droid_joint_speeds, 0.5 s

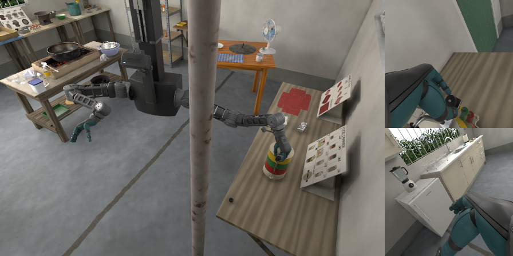R joints 98 69 -90 140 -141 103 -11, 504 -286 297, 81 17 -55, 13 -98 -12, 96, tips 15 -12 123, 21 106 124, 4 106 125, -13 107 122. L joints -12 63 65 75 47 -88 -7, 296 851 235, 0 1 -100, -75 -66 0, 18, tips 15 -24 124, 16 -69 126, 7 -44 70, -10 -41 63. Torso joints 254. Base. Camera 1248 593 1219, -72 -19 -66, -25 97 -1

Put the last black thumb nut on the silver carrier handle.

[0.00, 0.00, 0.00, 0.00, 0.00, 0.00, 0.00, 0.00, 0.000, 0.000, 0.000, 0.000, 0.000, 0.000, 0.000, 0.000, 0.000, 0.000, 0.000, 0.000, 0.02, 0.08, 0.01, -0.03, 0.01, -0.06, 0.01, 0.74, 0.000, 0.010, 0.000, -0.004, -0.010, 0.000, 0.000, 0.002, 0.009, 0.000, 0.002, 0.006, 0.000, 0.000, 0.000, 0.000]
